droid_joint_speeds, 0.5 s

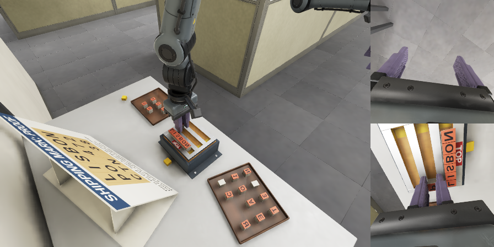R joints -36 112 -68 115 15 -6 -63, 36 -570 95, 0 0 -100, -35 -94 0, 19. L joints 35 -16 -35 72 23 -111 15, 531 -58 217, 0 0 -100, 0 100 0, 94. Torso joints 580. Camera 257 -915 561, -34 57 -74, 87 50 -2

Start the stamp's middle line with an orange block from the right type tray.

[0.00, -0.05, 0.02, -0.03, -0.02, -0.01, -0.02, 0.69, 0.00, 0.00, 0.00, 0.00, 0.00, 0.00, 0.00, 0.00, 0.000]
